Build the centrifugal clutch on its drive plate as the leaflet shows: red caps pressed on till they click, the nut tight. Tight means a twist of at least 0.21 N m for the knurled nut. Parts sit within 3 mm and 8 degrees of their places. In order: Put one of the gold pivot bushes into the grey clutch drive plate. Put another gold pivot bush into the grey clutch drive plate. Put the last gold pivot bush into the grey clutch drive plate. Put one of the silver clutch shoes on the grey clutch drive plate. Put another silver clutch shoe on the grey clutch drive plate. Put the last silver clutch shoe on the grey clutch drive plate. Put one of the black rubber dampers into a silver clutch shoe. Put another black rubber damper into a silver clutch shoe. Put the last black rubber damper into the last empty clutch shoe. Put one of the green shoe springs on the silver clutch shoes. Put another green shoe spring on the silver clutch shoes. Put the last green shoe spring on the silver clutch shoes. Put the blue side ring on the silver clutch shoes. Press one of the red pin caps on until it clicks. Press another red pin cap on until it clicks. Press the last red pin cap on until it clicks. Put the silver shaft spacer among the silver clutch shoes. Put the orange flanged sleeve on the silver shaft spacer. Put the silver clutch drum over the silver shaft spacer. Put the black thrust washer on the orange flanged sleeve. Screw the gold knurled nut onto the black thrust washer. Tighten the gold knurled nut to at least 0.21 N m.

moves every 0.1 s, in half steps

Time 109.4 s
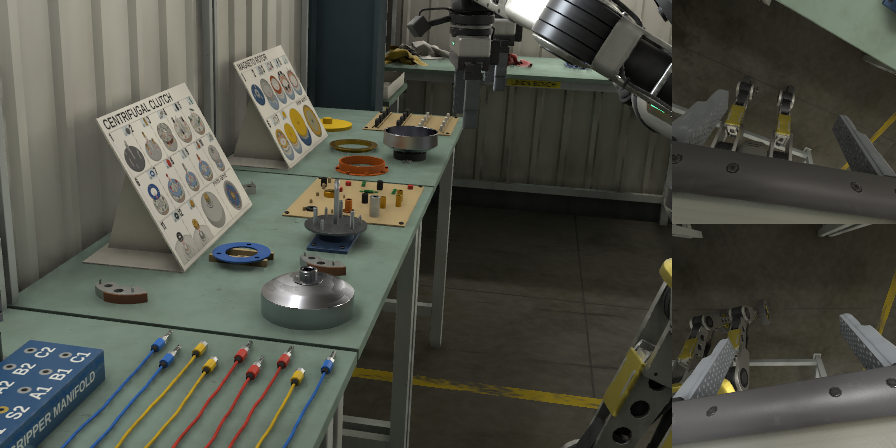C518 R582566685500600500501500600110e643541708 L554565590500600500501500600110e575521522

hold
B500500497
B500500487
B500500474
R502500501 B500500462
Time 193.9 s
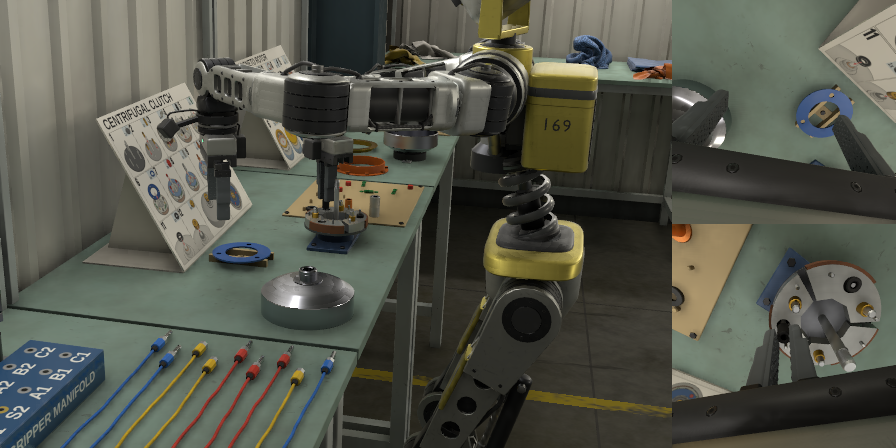C518 R500622670500600500557500418012e531577735 L455608603500600500475500597110e496552544

R502506501
R500508500
R500510500
R500514500
R500518500
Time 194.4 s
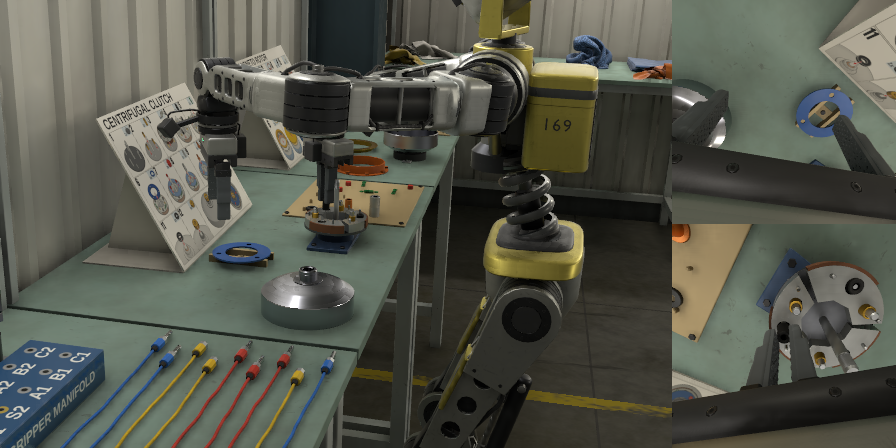C518 R500623670499600500557500418012e531577735 L456607603500600500475500597110e496552544

R500524500
R498526499
R498510499
hold
R500500500
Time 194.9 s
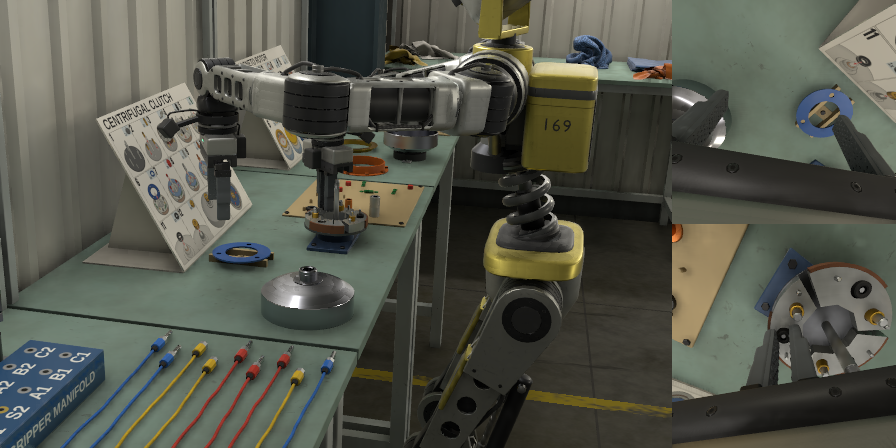C518 R500627670500600500557500418012e531579735 L455608603500600500474500597110e496552544

hold
hold
R500500500500500500510
R500500500500500500509
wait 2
R500494500
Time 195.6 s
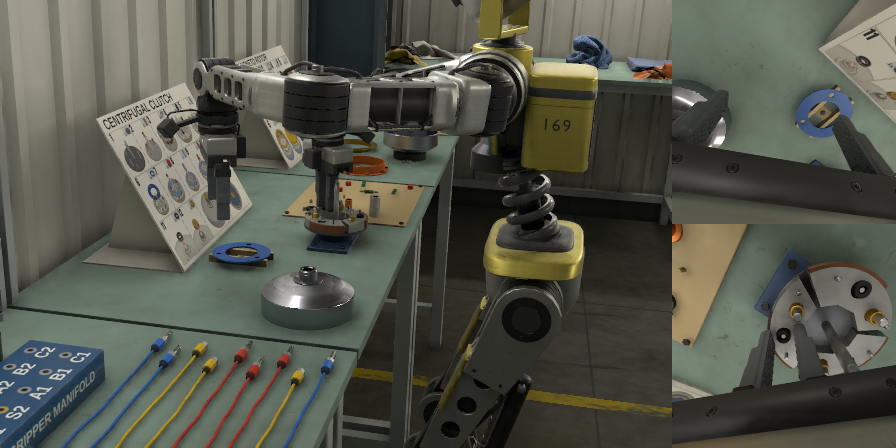C518 R500627670500600500557500418021e532579735 L455608603500600500475500597110e496552544

R500486500
R499476514500494500500
R500468541500486500500
R498470568500480500510
R498480590500476500500
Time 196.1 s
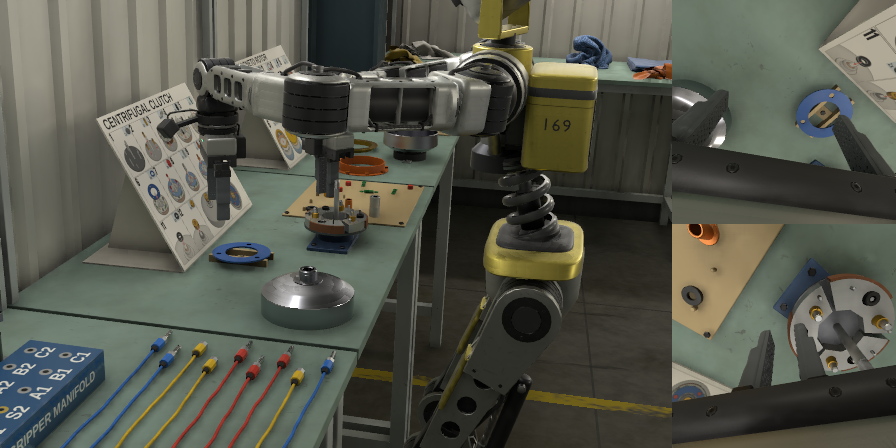C518 R500621678500600500564500423032e535575741 L455608603500600500475500597110e496552544

R498490600500476500500
R497498601500478500500
R498502600501478498500
R499504601501478498500
R497506601500480500500
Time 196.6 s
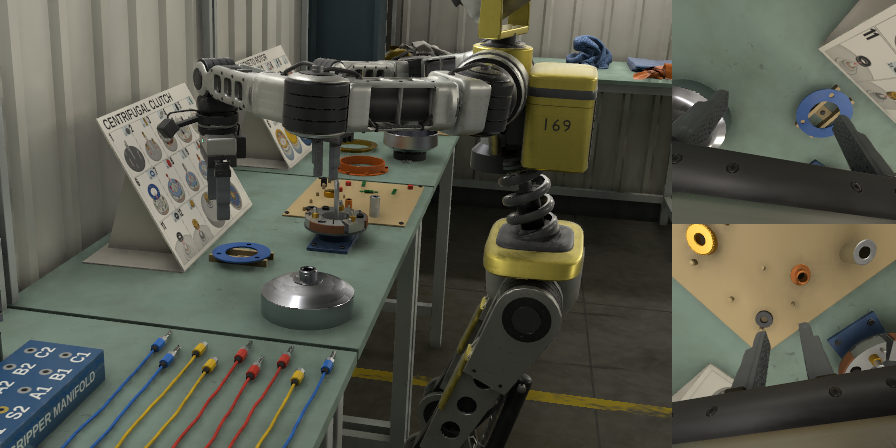C518 R500620705500600500578500438031e551571755 L455608603500600500475500597110e496552544

R497510601500480500500
R497512601502478501500
R498512600502478501500
R499514601500478500500
R498518600500478500500
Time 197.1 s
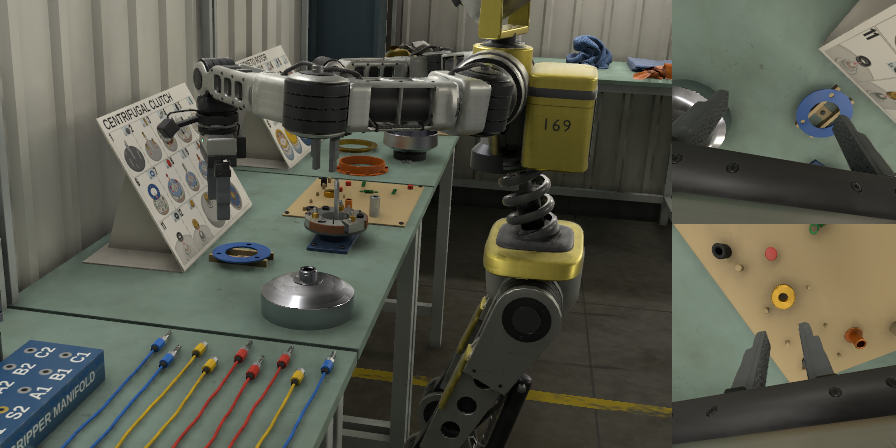C518 R499623732500600500589500454031e565569762 L455608603500600500474500597110e496552544

R498520597500478500500
R498522590502478501500
R498526574502480501500
R499528551500484500500
R500520528501488498500
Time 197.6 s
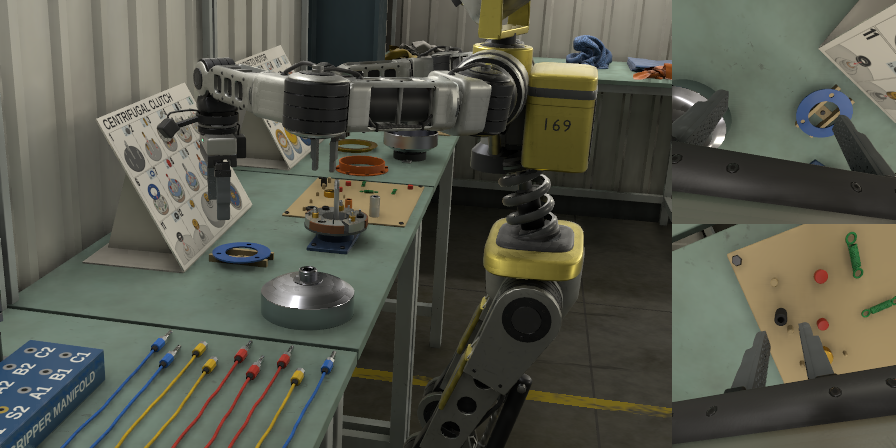C518 R498629753500600500596500471031e570569763 L455608603500600500474500597110e496552544

R500508510
R499502502
hold
hold
R501510498
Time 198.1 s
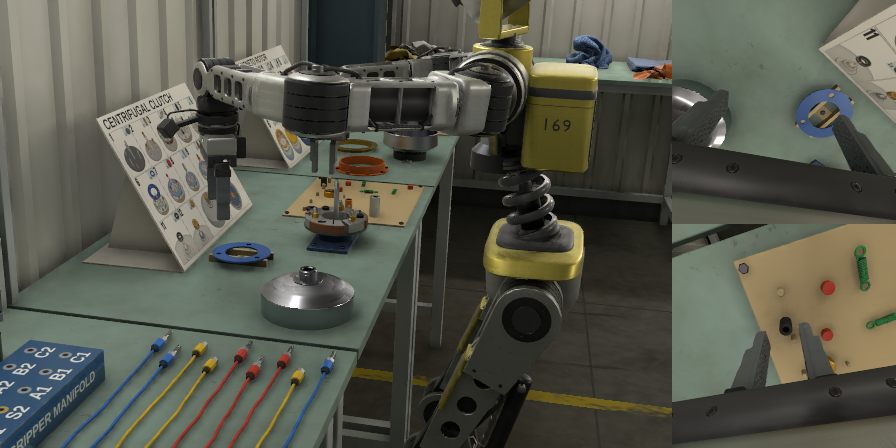C518 R498630754500600500596500474031e569569763 L455608603500600500474500597110e496552544

R503520500
R503522500
R500514500
R498506499
hold
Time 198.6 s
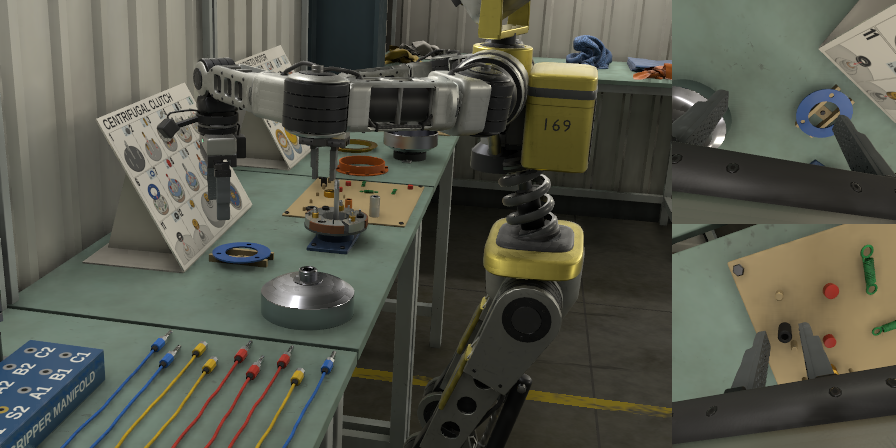C518 R498634754500600501596500474031e569570763 L455608603500600500475500597110e496552544

hold
R500500500499500502469
hold
R500500500500500500500
hold
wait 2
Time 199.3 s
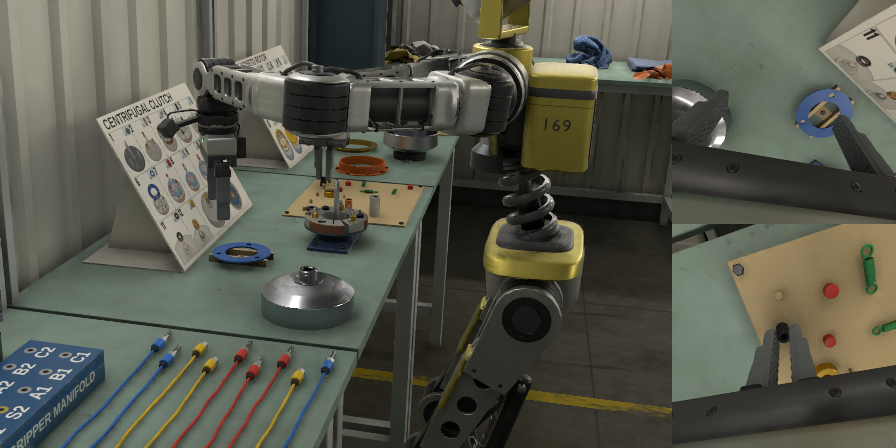C518 R498634754500600500596500474013e569570763 L455608603500600500475500597110e496552544

R500488500
R501474496
R501460470500494500500
R500454440500488500500e492482501
R499454416500484500500
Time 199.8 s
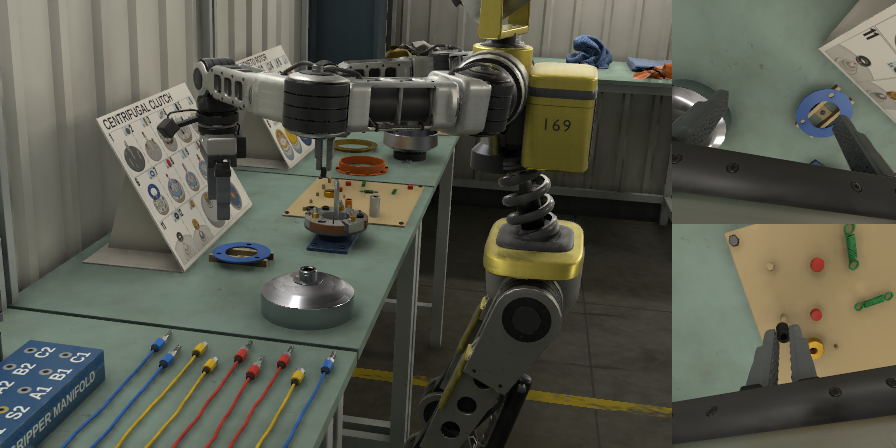C518 R498625746499600501598501479013e569568763 L455608603500600500474500597110e496552544

R499456403500484500500
R499460398500486500500
R500462396498486499500
R500464396498486499500
R500466396500488500500
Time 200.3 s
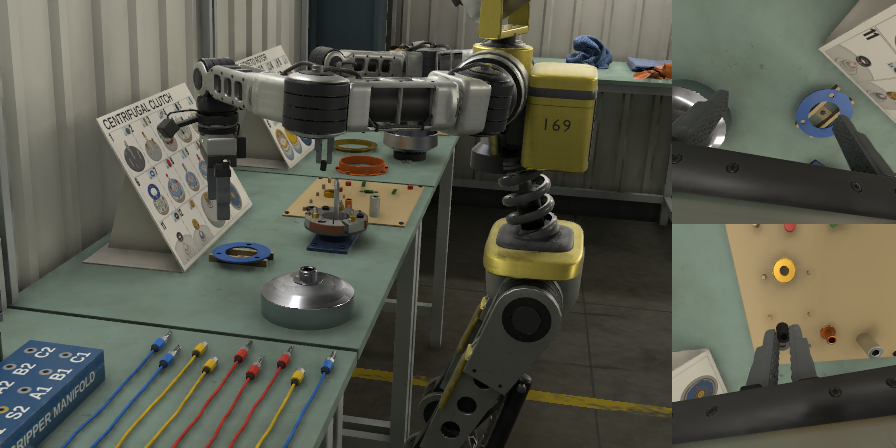C518 R498615718499600500600501492013e559567760 L455608603500600500474500597110e496552544

R499468395500488500500
R500470393498486499500
R500472393498486499500
R500476393500486500500
R498478392500486500500
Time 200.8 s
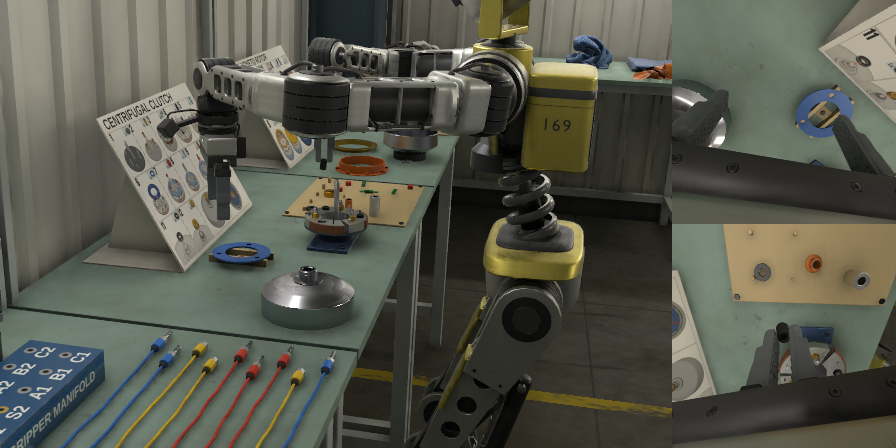C518 R499608690500600501600500505013e542566749 L455608603500600500475500597110e496552544

R498482392500486500500e430478437
R498486392500488500500e436466436
R500492391498486499500e439472429
R500504391497484500500
R500518396499484502500
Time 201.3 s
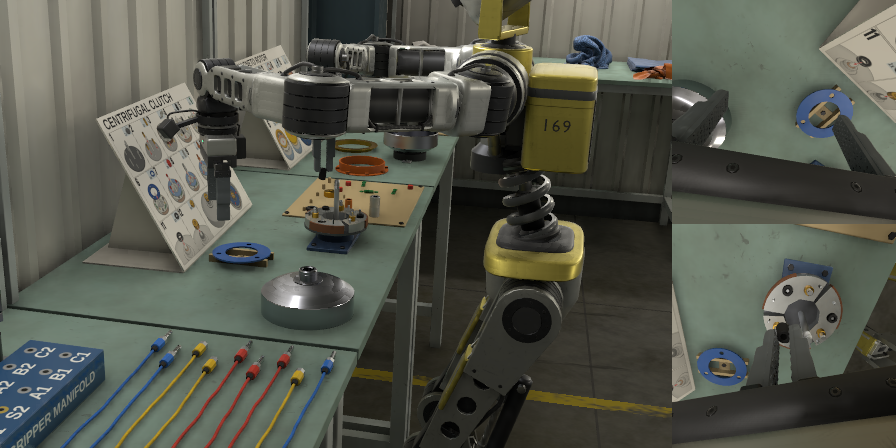C518 R499606661500600500598500518013e524561730 L455608603500600500474500597110e496552544

R501542415500486500500
R500562438500488500500
R500564466499492502500
R500550490
R500528500
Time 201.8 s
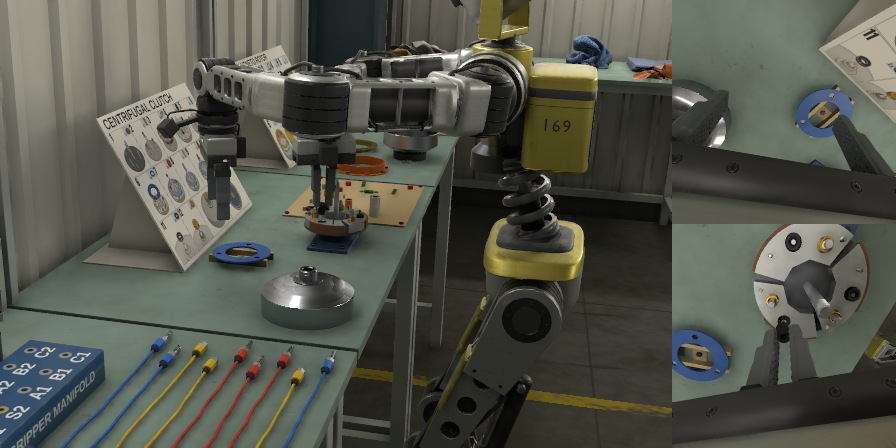C518 R499620650500600500597500525013e519567718 L455608603500600500475500597110e496552544

hold
hold
hold
R502504501
R502508501
R502508501
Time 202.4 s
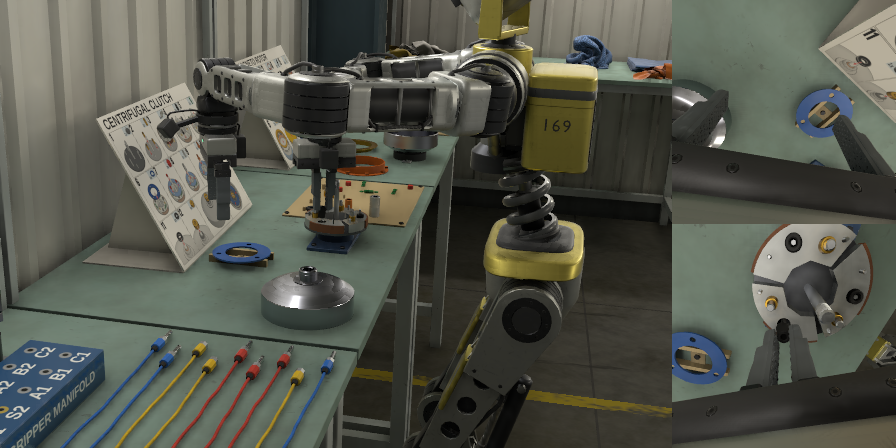C518 R499621650499600500597500525013e520568719 L455608603500600500475500597110e496552544

R500506500
R500508500
R500508500
R500506500
R498510499
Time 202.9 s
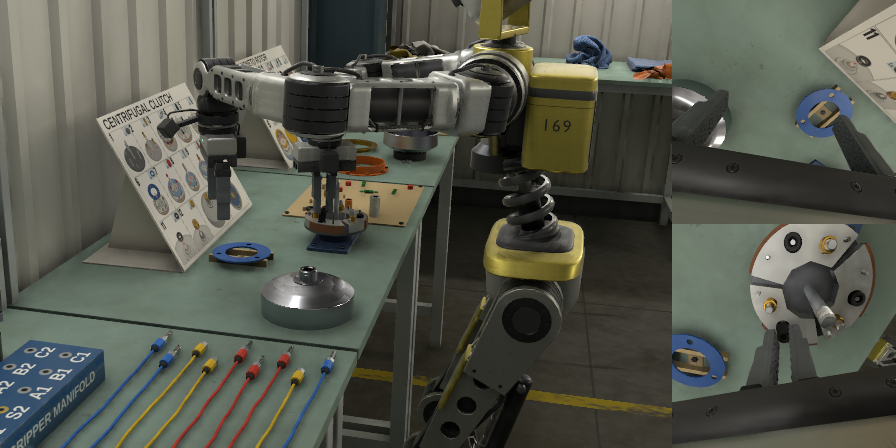C518 R499622650499600500597500525013e520569719 L456608603500600500474500597110e496552544

R498514499
R499516502
R499512502
R499512502
R499512502
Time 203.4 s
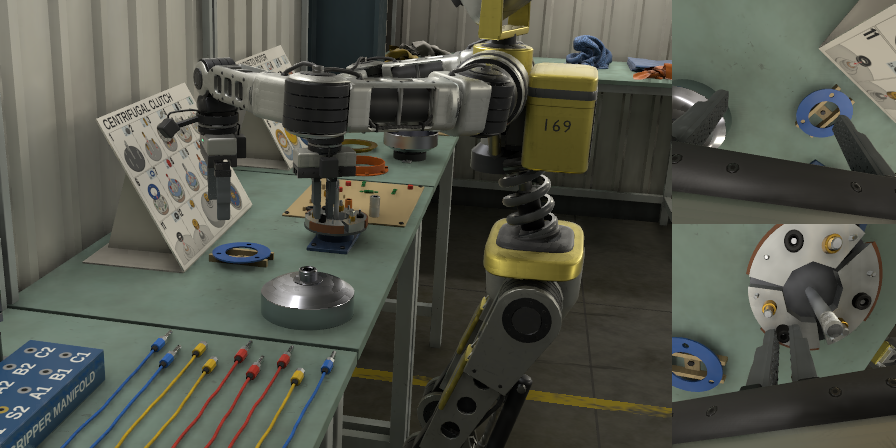C518 R499625650499600500597501525013e520571719 L456608603500600500474500597110e496552544

R499512502
hold
hold
hold
hold
R500492500
